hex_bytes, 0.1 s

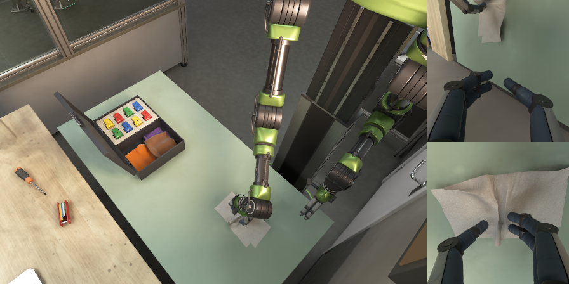R 147 1198 413, 1 100 -1, 67 -1 -74, 33, tips 0 -25 145, 12 25 146, -12 25 146. L 411 1107 392, -49 74 -45, 55 67 50, 18, tips 0 18 145, 12 -17 146, -12 -17 146. Base. Camera 2084, 2 83 55, 100 -3 0

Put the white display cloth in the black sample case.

7FF808828800800800C908008267F78007F17F3800800800800800800800800800DA5800800800800800800800800800800800800
